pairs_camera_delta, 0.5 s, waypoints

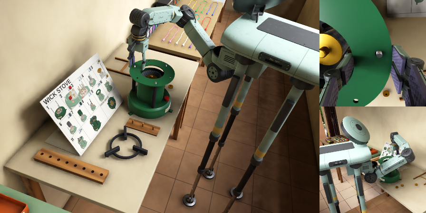R -114 -212 1298, -10 73 67, -89 -37 26, 53. Base. Camera 959, 10 -73 -67

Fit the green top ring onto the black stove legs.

position x=-1 y=+8 z=+7 rotation rx=-0.1 ry=+0.2 rz=-0.2 grip=-9 | base forward=+0 left=+0 turn_left=+0.0
